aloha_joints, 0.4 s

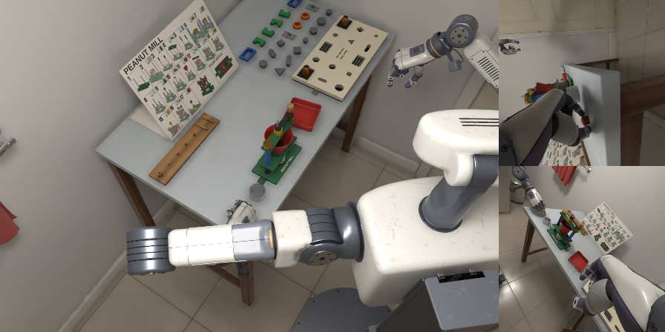R joints 70 40 -50 92 93 -84 -29, 566 -143 267, 0 1 -100, 25 97 1, 19, tips 15 25 124, 15 75 128, 6 43 74, -10 40 66, -22 39 59. L joints -9 94 -63 125 -77 -43 76, 345 387 14, 74 35 -57, -42 91 0, 10, tips 15 -32 125, 15 -69 125, 6 -45 64, -10 -42 57, -22 -41 52. Torso joints 743. Base. Camera -275 389 1268, 52 -5 -85, -12 -99 -2
[-0.155, 1.647, -1.099, 2.181, -1.352, -0.758, 1.322, 0.11, 0.015, -0.032, 0.125, 0.015, -0.069, 0.125, 0.006, -0.045, 0.064, -0.010, -0.042, 0.057, -0.022, -0.041, 0.052, 1.222, 0.691, -0.868, 1.598, 1.629, -1.474, -0.508, 0.20, 0.015, 0.025, 0.124, 0.015, 0.075, 0.128, 0.006, 0.043, 0.074, -0.010, 0.040, 0.066, -0.022, 0.039, 0.059, 0.743, 0.000, 0.000, 0.000]

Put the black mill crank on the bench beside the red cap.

[-0.150, 1.702, -1.100, 2.229, -1.333, -0.772, 1.332, 0.18, 0.015, -0.024, 0.125, 0.015, -0.070, 0.125, 0.006, -0.043, 0.072, -0.010, -0.042, 0.062, -0.021, -0.038, 0.057, 1.222, 0.692, -0.868, 1.598, 1.629, -1.474, -0.508, 0.20, 0.015, 0.025, 0.124, 0.015, 0.075, 0.128, 0.006, 0.043, 0.074, -0.010, 0.040, 0.066, -0.021, 0.039, 0.059, 0.743, 0.000, 0.000, 0.000]
